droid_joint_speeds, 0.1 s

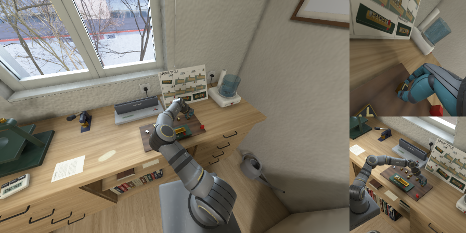R joints -40 72 -68 78 37 47 53, 596 -85 36, 0 0 -100, 36 -93 -1, 11, tips 13 22 104, 13 54 106, 5 37 62. Torso joints 571. Camera 19 143 683, 68 -14 -72, -20 -98 0

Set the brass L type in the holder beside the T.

[0.00, 0.00, 0.00, 0.00, 0.00, 0.00, 0.00, 1.00, 0.000, 0.000, 0.000, 0.001, -0.011, -0.002, 0.000, 0.000, 0.000, 0.000]
